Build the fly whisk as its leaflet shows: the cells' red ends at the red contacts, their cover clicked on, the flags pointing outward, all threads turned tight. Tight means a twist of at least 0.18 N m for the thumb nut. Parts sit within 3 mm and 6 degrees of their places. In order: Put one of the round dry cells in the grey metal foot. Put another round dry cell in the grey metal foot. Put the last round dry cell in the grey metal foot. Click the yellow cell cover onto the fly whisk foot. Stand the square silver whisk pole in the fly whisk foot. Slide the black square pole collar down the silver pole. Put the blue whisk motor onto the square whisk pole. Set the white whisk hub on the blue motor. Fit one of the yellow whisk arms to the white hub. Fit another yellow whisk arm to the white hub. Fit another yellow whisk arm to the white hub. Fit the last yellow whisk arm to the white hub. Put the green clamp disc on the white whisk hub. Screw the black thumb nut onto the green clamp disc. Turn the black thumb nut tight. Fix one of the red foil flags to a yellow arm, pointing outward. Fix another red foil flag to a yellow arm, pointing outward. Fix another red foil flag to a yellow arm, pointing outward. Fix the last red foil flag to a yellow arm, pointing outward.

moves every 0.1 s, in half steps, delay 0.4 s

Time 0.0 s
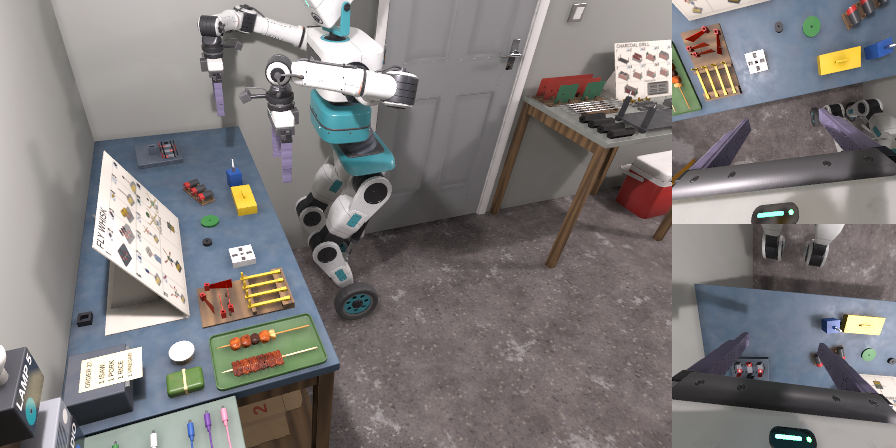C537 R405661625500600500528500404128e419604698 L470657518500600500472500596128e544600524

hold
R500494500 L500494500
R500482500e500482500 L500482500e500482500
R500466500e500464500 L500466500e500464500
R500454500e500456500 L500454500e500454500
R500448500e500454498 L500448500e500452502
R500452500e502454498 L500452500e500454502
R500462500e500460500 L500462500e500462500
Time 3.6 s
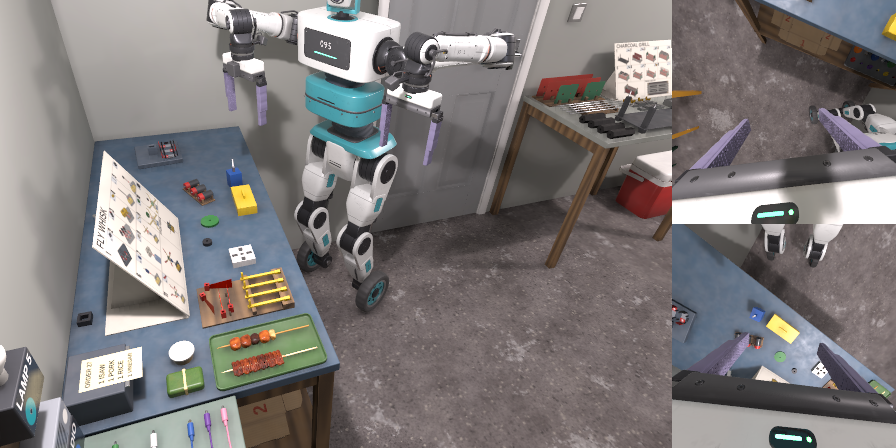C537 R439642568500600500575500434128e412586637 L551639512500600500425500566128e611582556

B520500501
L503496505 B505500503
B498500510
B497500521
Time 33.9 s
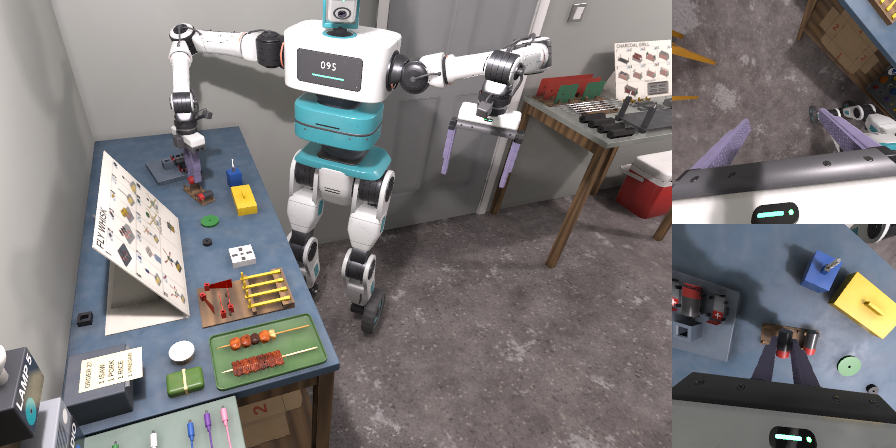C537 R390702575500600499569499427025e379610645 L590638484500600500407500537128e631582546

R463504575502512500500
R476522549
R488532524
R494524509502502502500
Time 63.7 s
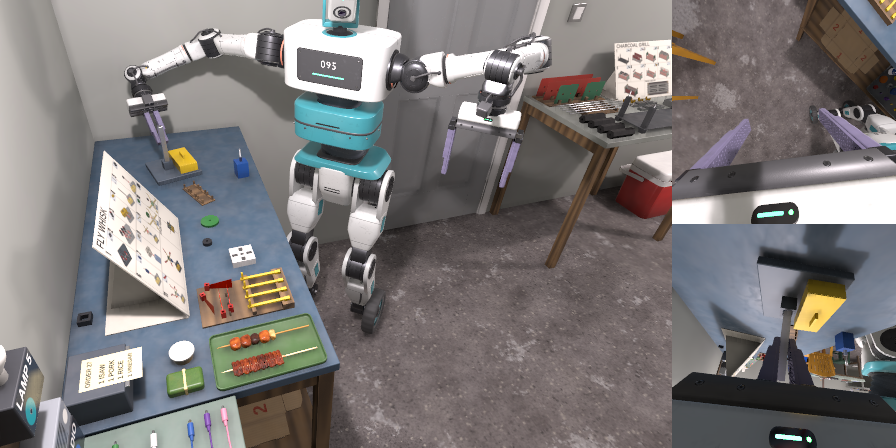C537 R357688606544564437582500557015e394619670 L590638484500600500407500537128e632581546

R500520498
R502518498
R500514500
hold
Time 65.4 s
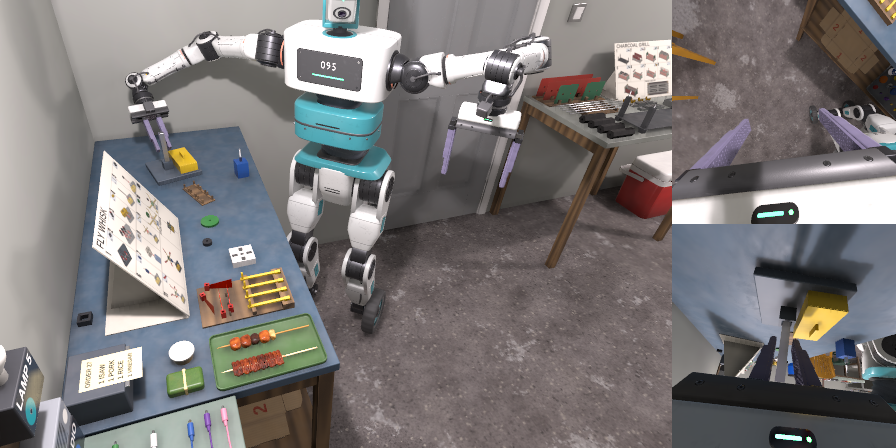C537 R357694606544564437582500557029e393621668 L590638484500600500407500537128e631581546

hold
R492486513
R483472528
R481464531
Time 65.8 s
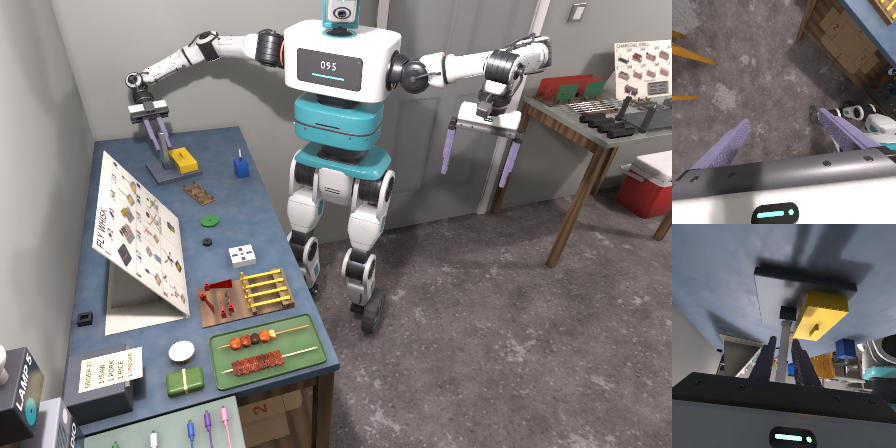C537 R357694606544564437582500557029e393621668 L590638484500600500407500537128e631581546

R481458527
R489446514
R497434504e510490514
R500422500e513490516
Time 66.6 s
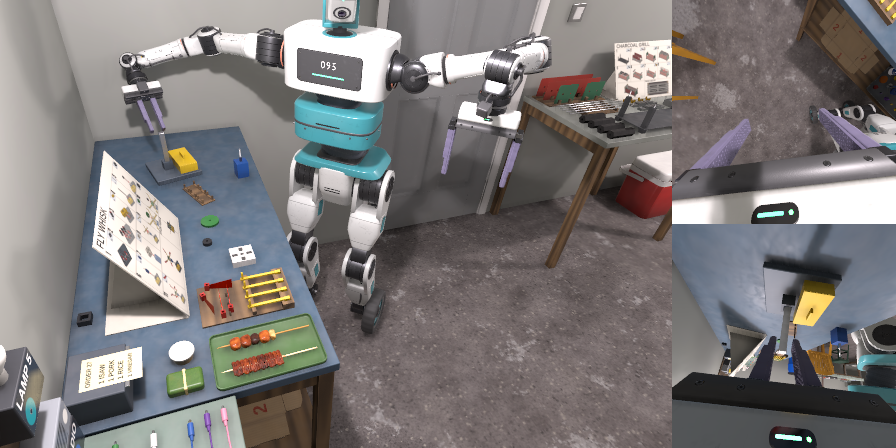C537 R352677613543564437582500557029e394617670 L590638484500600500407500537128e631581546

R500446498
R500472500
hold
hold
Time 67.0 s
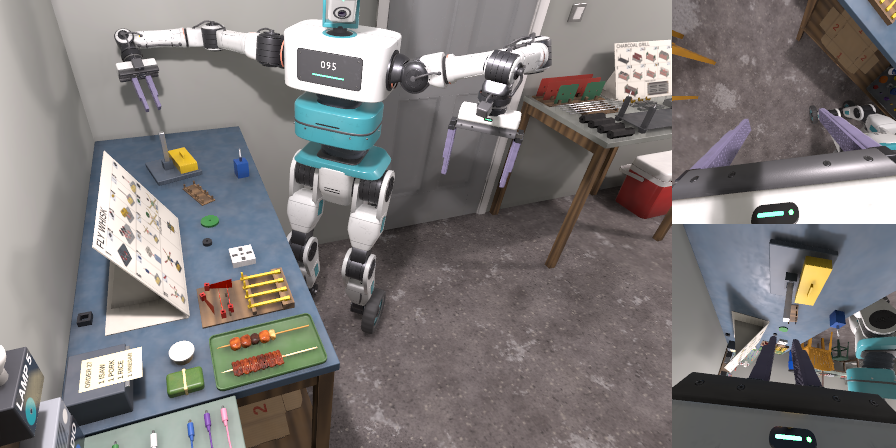C537 R352656613543565437582500557029e396614673 L590638484500600500407500537128e631581546

hold
B500500501
B500500506
B500500517
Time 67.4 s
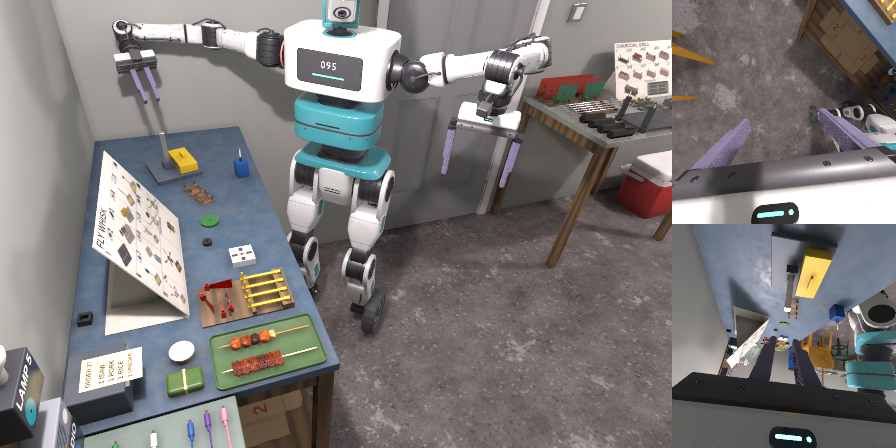C537 R352652613544564437582500557029e395613673 L590638484500600500407500537128e631581546

B500500530
R503500496 L502500500 B500500541
B500500550
R500500498 L502500502 B500500559
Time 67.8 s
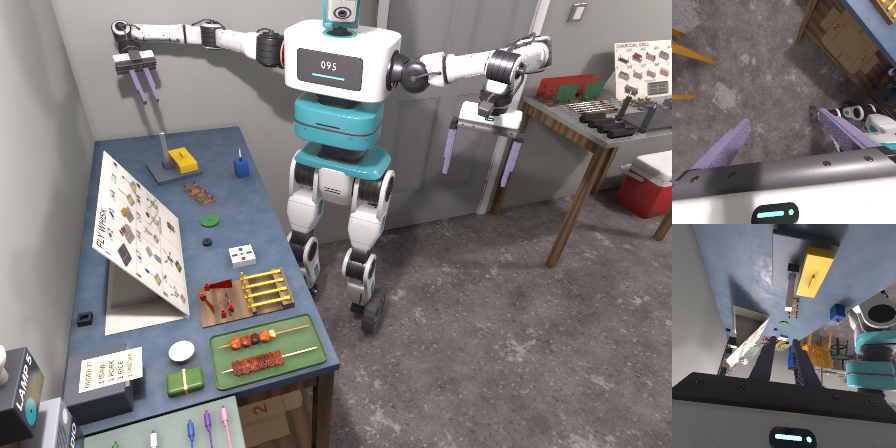C537 R352652609545564438581500559029e394613670 L593638486500600500406500535128e633581549

B500500566
L502500500 B500500572
B500500575
B500500576
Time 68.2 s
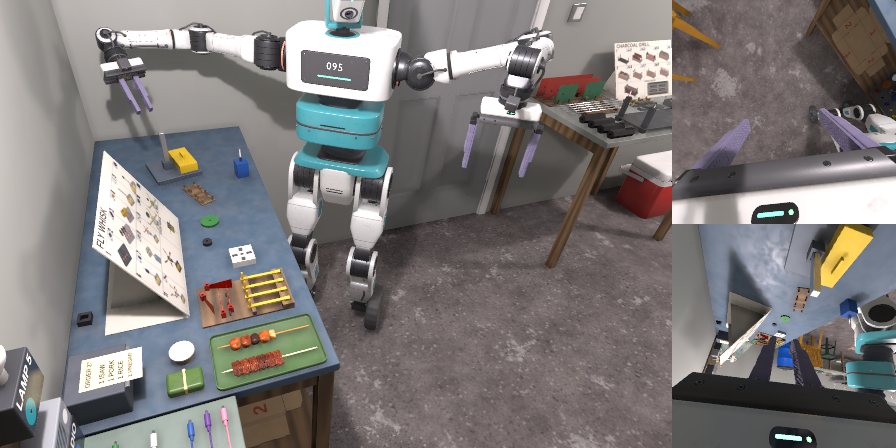C537 R354652584554564445571500570029e386613651 L610638500500600500402500521128e641582568

R500500500 B500500574
B500500571
B500500567
B500500560
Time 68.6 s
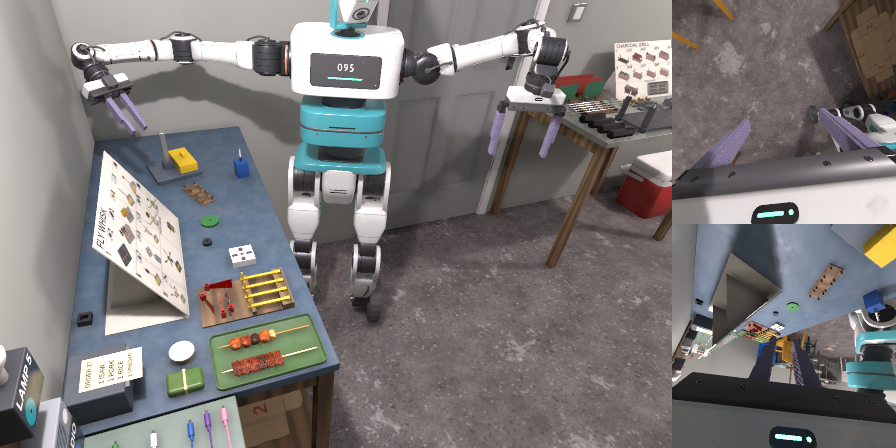C537 R364652549565564459553500585029e380613621 L633638525500600500400500498128e647582598

B500500552
B500500542
R498500502 L498500500 B500500531
L498500498 B500500519
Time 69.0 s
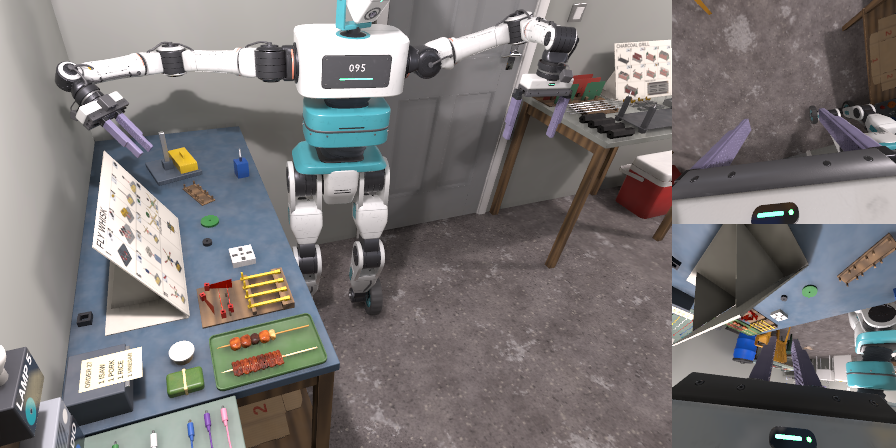C537 R380652519572564474534500594029e380613593 L648638552500600500403500477128e647582626

B501500508
R498500502 L500500498 B507500501
B518500499
B532500499
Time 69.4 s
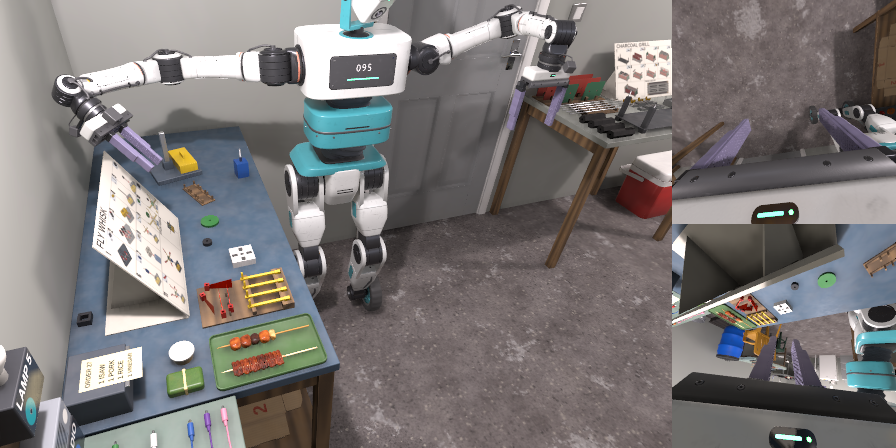C537 R390652506574564481525500597029e383613580 L653638565500600500405500467128e644582639

B544500500
B552500500
B558500500
B561500500
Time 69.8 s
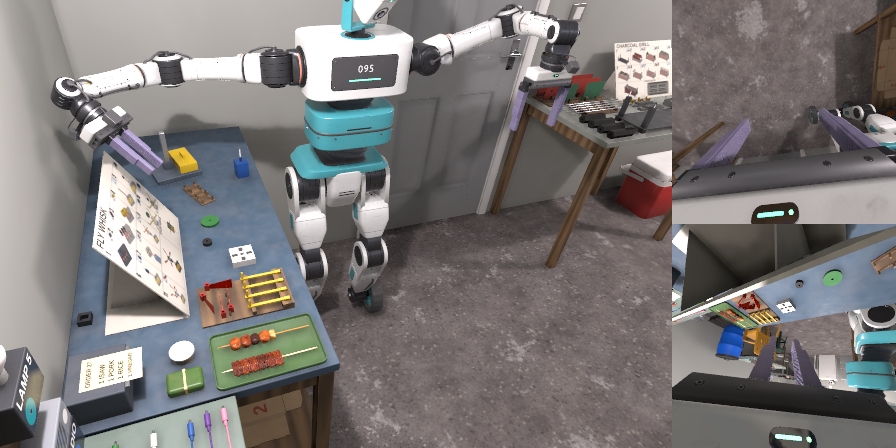C537 R391652500575564481525500597029e385613573 L655638559500600500405500467128e647582632

B561500500
B557500500
B551500500
B543500500
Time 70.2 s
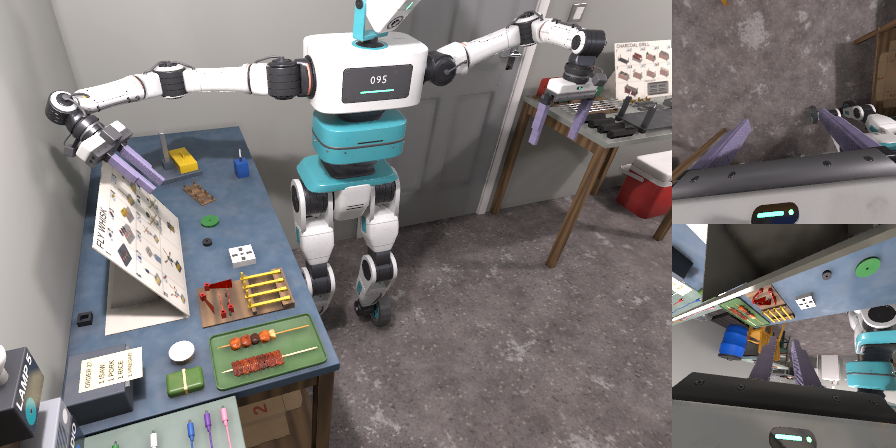C537 R399652479574564481525500597029e391613556 L663638538500600500405500467128e652582615

B532500500
B519500500
B507500500
hold
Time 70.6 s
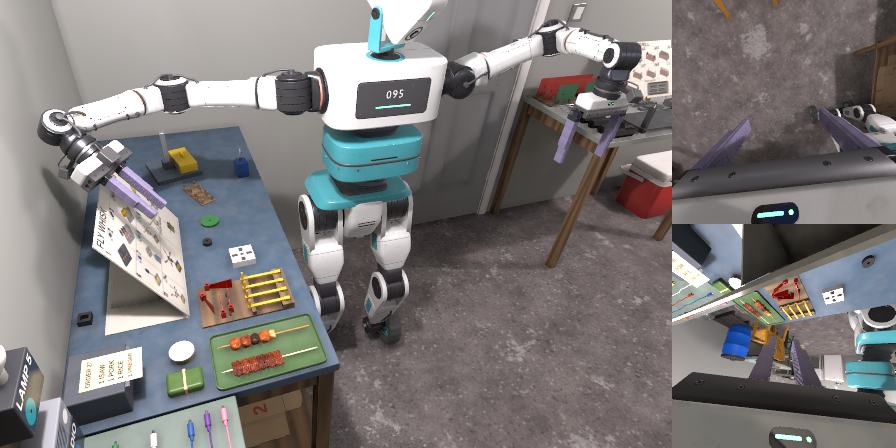C537 R408652453574564481525500597029e401613527 L671639512500600500405500467128e662581586

B500500500
B502500500
B504500500
B505500500
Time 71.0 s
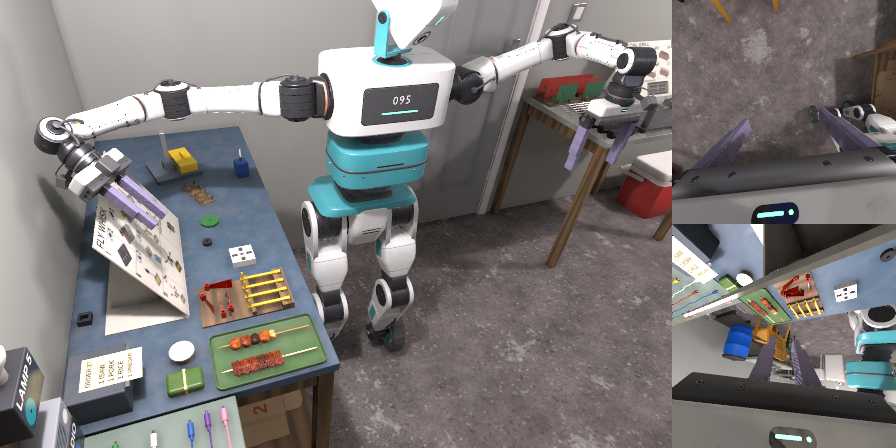C537 R409652449574564481525500597029e403613522 L673638508500600500405500467128e664581581

B506500500
B506500500
B507500500
B507500500
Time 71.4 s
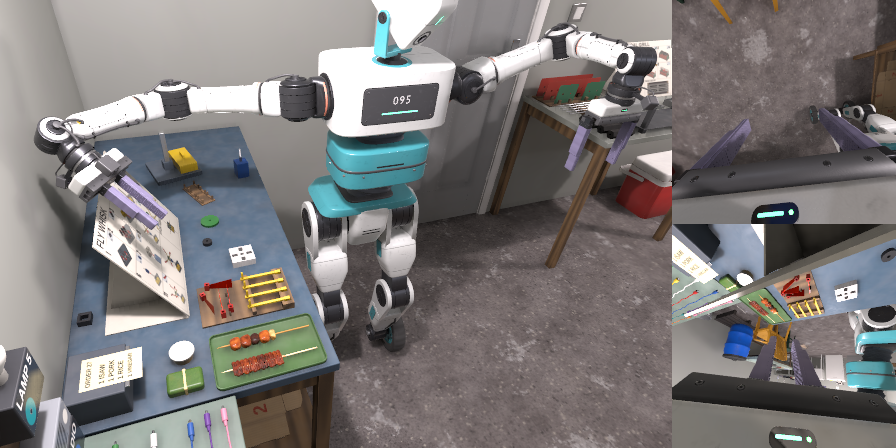C537 R409652448574564481525500597029e403613522 L673638507500600500405500467128e664581581

B508500500
B508500500
B509500500
B510500500
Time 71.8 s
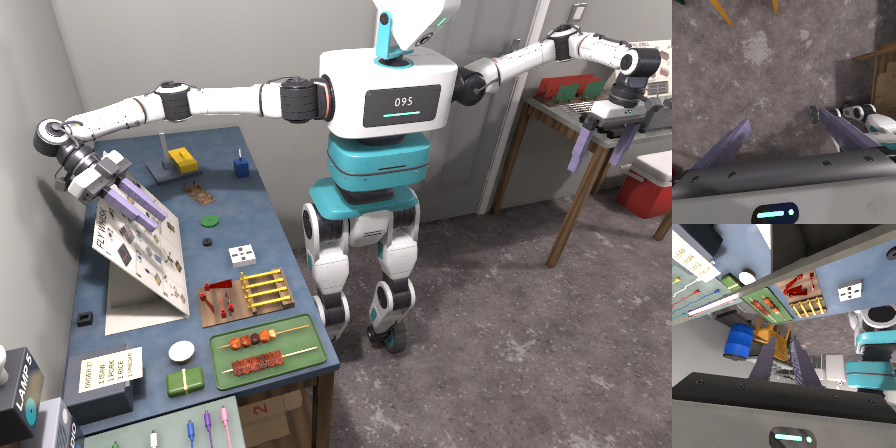C537 R411652445574564481525500597029e404613519 L674638504500600500405500467128e665581578

B510500500
B510500500
B510500500
B510500500
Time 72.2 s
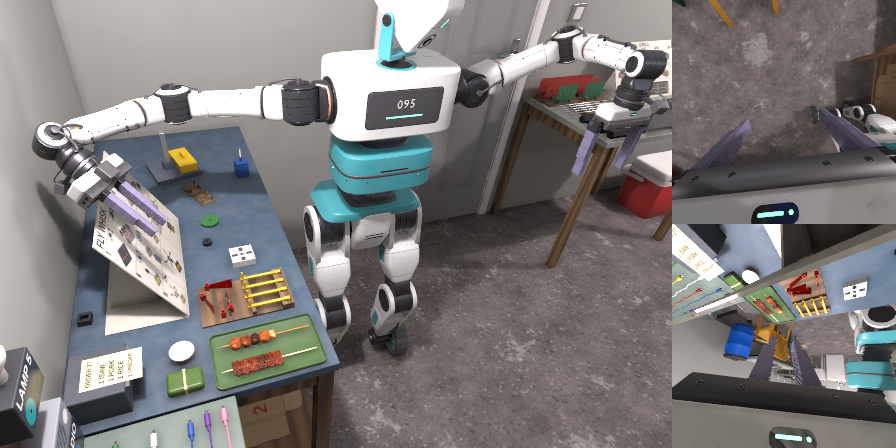C537 R412652441574564481525500597029e405613515 L676638500500600500405500467128e667581574

B510500500
B511500500
B511500500
B510500500
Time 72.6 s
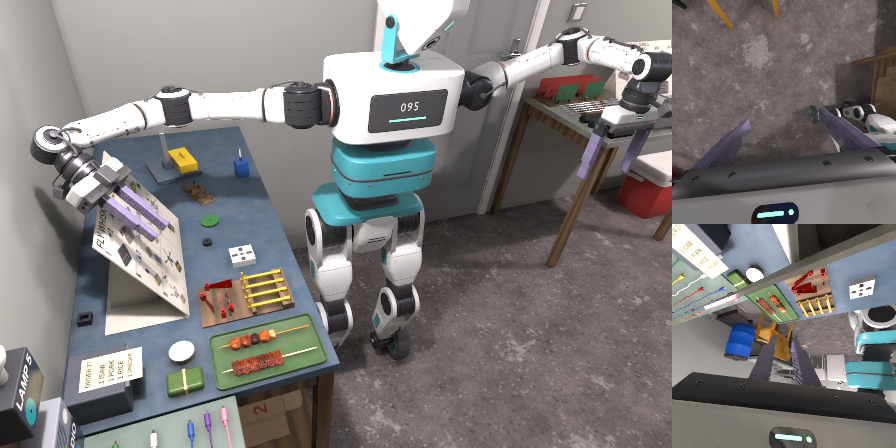C537 R413652437574564481525500597029e407613511 L677638496500600500405500467128e668581570

B510500500
B510500500
B509500500
B508500500
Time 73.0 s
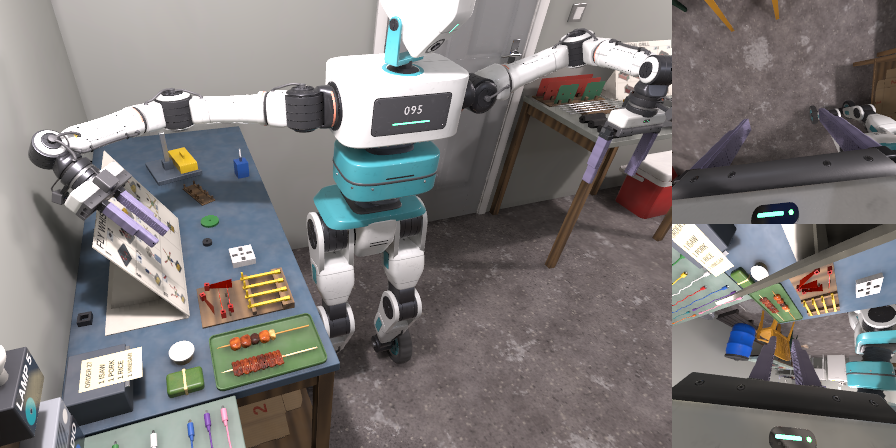C537 R415652432574564481525500597029e408613506 L679638491500600500405500467128e670581565

B508500500
B508500500
B507500500
B506500500
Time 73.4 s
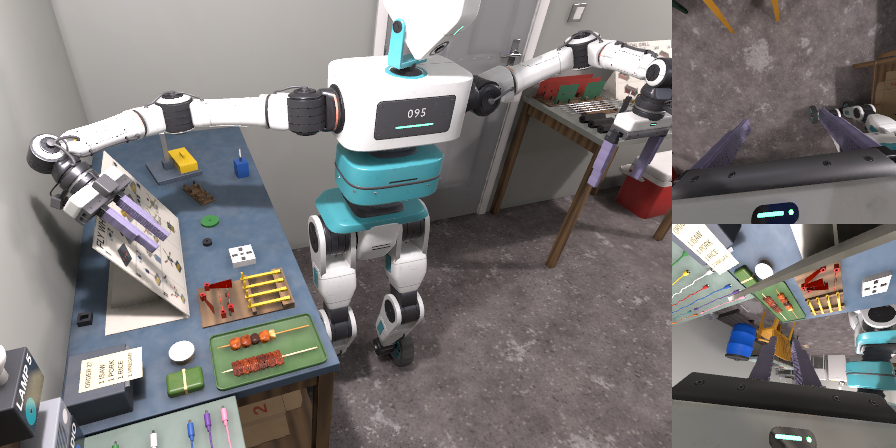C537 R416652428574564481525500597029e410613502 L680638487500600500405500467128e671581561

B505500500
B505500500
B504500500
B503500499
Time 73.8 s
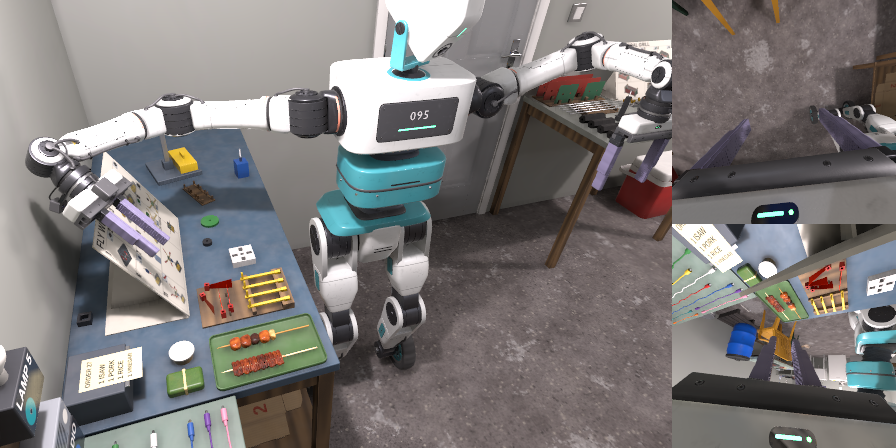C537 R417652426574564481525500597029e410613500 L681638484500600500405500467128e672581559

hold
hold
hold
hold
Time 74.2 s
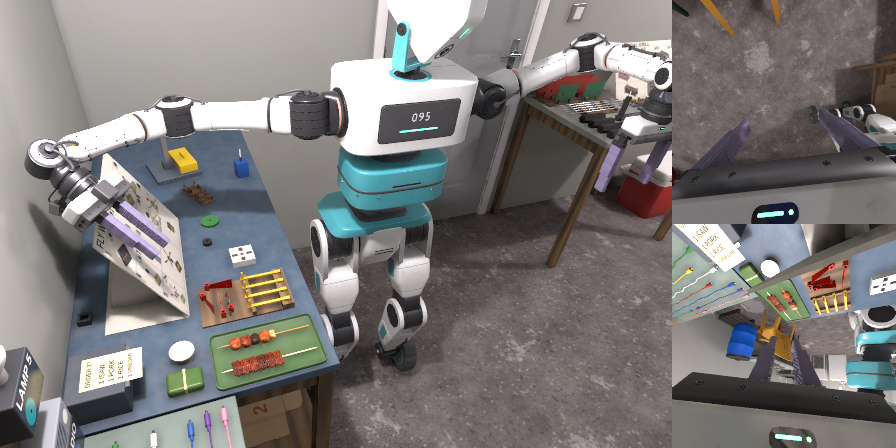C537 R418652424574564481525500597029e411613498 L682638482500600500405500467128e673581556

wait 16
B500500497
B500500489
B500500478
R498500502 B500500467
L498500498 B500500456
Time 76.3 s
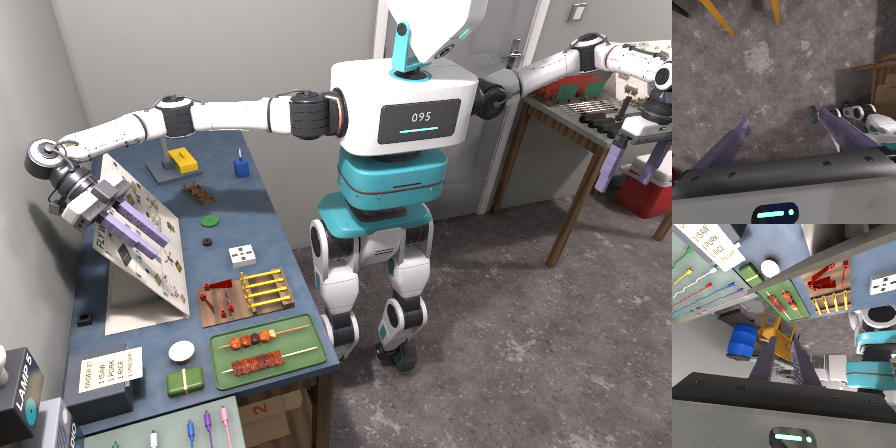C537 R418652424574564481525500597029e411613498 L681638482500600500405500468128e673581556

B500500447
R500500502 B500500439
R500500502 B500500433
B500500428
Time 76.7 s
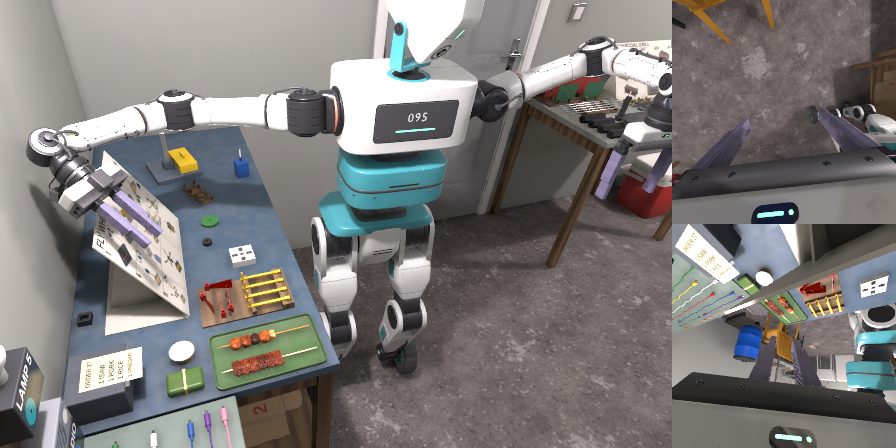C537 R408652437572564474534500594029e409613511 L676639468500600500403500477128e675581543

L498500498 B500500425
B500500424
B500500425
R500500500 B500500427
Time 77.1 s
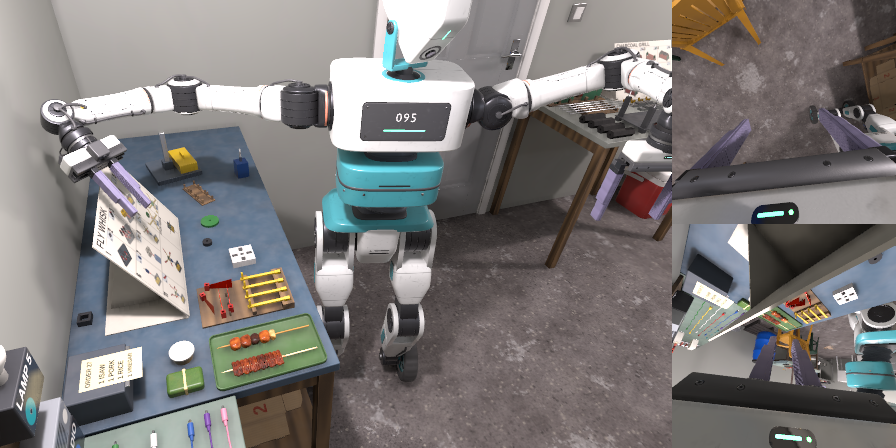C537 R392652466565564460553500585029e409613538 L662639442500600500400500497128e675581515

B500500432
B500500438
L502500500 B500500445
B500500454
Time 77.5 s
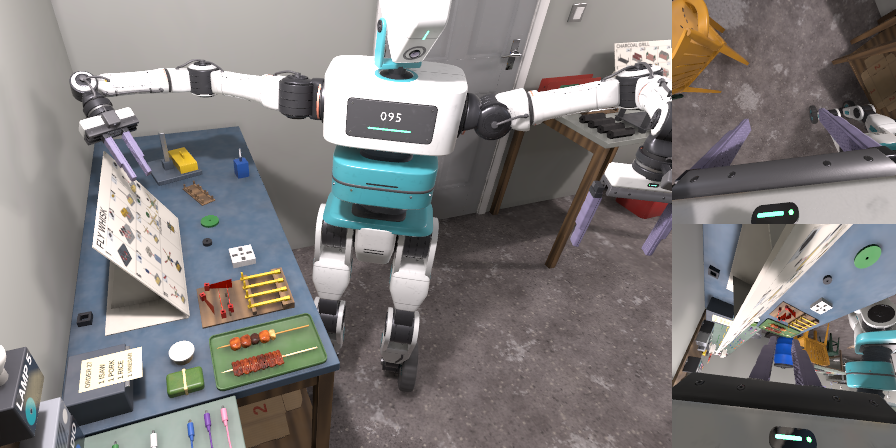C537 R382652503554564445571500570029e415613569 L638638417500600500402500521128e669581484

R500500498 B500500464
B500500475
R500500498 L502500500 B500500486
R501500496
